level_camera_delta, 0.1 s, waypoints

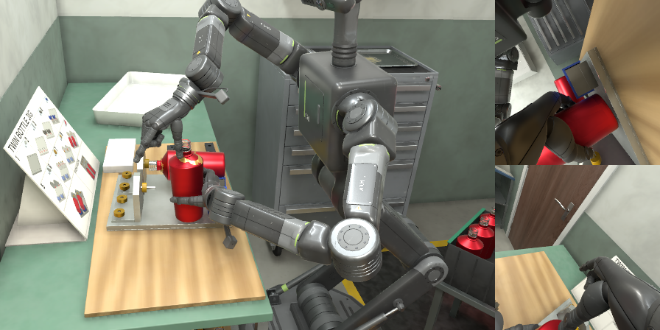R -183 529 1041, -15 98 -14, -74 -21 -64, 72, tips 15 -12 123, 16 105 124, 6 44 74, -10 41 66, -22 39 59. L -128 667 1111, -84 28 45, -48 -4 -87, 67, tips 14 -1 124, 20 -83 126, 4 -83 126, -13 -83 122, -28 -88 109. Base. Camera 762, 2 46 89, 100 -5 0

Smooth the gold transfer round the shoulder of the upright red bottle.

R499486499500500500501t500500500i499500500m500500500r500500500l500500499 L500503500500501498485t500438483i500534492m501521494r502510499l502509502 B500500500
